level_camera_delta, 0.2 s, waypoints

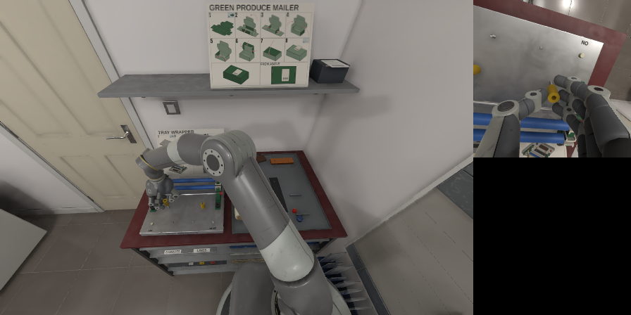R -355 705 420, -10 99 -2, -97 -11 -20, 17, tips 0 -19 175, 30 12 176, 0 21 179, -30 11 176. Base. Camera 816, 0 69 72, 100 0 0

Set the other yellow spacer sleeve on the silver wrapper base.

R500505500500500500485t500507497i500501500m500486495r500501500 B500500500
